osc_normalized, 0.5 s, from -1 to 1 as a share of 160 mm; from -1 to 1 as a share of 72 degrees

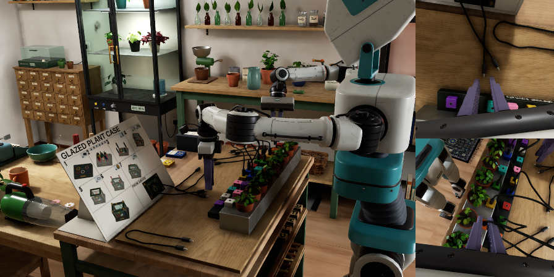R 413 -204 135, -10 46 -88, 98 21 0, 12. L 542 144 66, 0 -1 -100, 28 -96 1, 24. Base. Camera -57 1386 721, 41 -85 -33, -90 -43 -3

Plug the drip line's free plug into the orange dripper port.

[0.002, 0.009, -0.105, 0.000, 0.000, 0.000, 1.00, -0.004, 0.015, -0.119, 0.004, -0.003, -0.126, 0.63, 0.000, 0.000, 0.000]
